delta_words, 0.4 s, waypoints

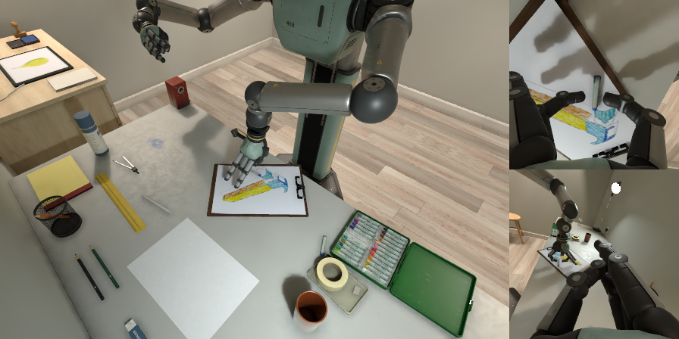R -287 380 880, 52 7 -85, -76 -43 -50, 0, tips 0 22 138, 23 9 155, 0 31 157, -23 9 155. L -8 700 662, -9 100 2, 66 5 75, 24, tips 0 22 129, 23 -101 131, 0 -20 131, -23 -101 131. Camera 722, 0 73 68, 100 0 0

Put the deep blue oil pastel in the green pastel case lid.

R right 0 tipaway 0t500511490i500499500m500486500r500499500 L right 6 down 3 near 3t500500500i500498498m500500500r500499499
